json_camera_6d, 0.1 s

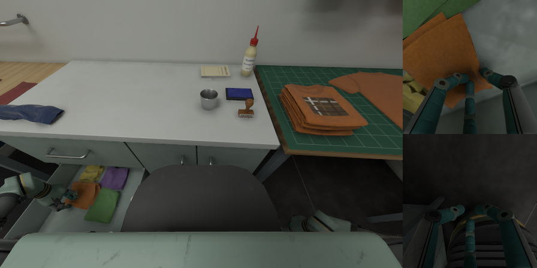R 418 456 637, 0 62 79, -50 68 -54, 24, tips 0 -20 147, 18 10 146, -17 10 147. L -662 332 685, 1 60 80, -5 80 -60, 18, tips 0 31 151, 9 -5 147, -8 -5 147. Base. Head 0 52. Camera 762, 0 -62 -79
{"right": {"position": [0.418, 0.456, 0.637], "rotation": [0.868, 0.391, -0.306, -0.497, 0.682, -0.537], "gripper": 0.024, "thumb": [0.000, -0.020, 0.147], "index": [0.018, 0.010, 0.146], "middle": [-0.017, 0.010, 0.147]}, "left": {"position": [-0.662, 0.332, 0.685], "rotation": [0.999, 0.040, -0.037, -0.054, 0.799, -0.599], "gripper": 0.018, "thumb": [0.000, 0.031, 0.151], "index": [0.009, -0.005, 0.147], "middle": [-0.008, -0.005, 0.147]}, "base": [0.000, 0.000, 0.000], "head": [-0.002, 0.902]}

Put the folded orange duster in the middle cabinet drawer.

{"right": {"position": [0.418, 0.456, 0.637], "rotation": [0.868, 0.391, -0.307, -0.497, 0.682, -0.537], "gripper": 0.024, "thumb": [0.000, -0.020, 0.147], "index": [0.018, 0.010, 0.147], "middle": [-0.017, 0.010, 0.147]}, "left": {"position": [-0.661, 0.333, 0.686], "rotation": [0.998, 0.038, -0.040, -0.054, 0.803, -0.593], "gripper": 0.016, "thumb": [0.000, 0.027, 0.151], "index": [0.008, -0.005, 0.147], "middle": [-0.009, -0.005, 0.147]}, "base": [0.000, 0.000, 0.000], "head": [-0.003, 0.902]}
